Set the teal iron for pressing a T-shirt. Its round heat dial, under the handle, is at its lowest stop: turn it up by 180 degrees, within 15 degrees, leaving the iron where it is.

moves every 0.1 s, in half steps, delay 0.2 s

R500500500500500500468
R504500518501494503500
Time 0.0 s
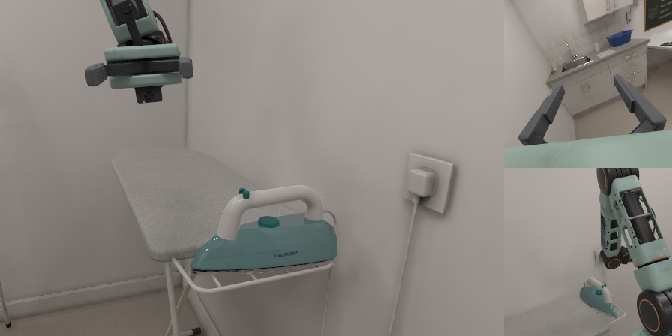C514 R472501345523507403403514478080e414414401

R512502545503486504500
R520508584503476506500
R525516616502470508500
R529528634501466510500
R529536643501464510500
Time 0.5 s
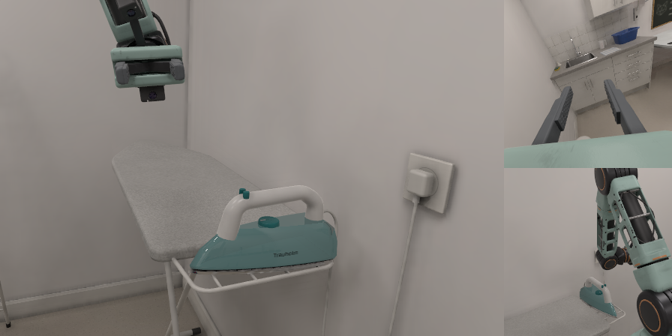C514 R474502352530509405405512471048e413413403

R526546644504466509500e507520549
R525554643504466509500e513526551
R525562639504466509500e520534552
R525570634504466509500e524542556
R525578630504466509500e528550558
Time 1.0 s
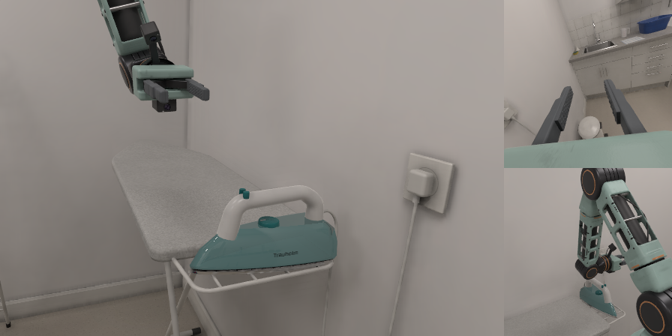C514 R480510380550513415414507450048e413416412

R525588625504468509500
R525598616503468511500
R527606610501468510500
R529616598502468508500
R530624587504468509500e546590553
